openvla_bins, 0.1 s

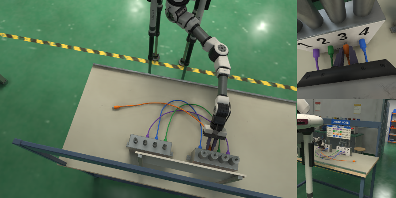R 329 261 1233, -16 91 37, -98 -20 6, 16. Base. Camera 2149, 1 -41 -91

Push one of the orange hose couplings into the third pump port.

128 129 128 128 128 128 1 128 128 128
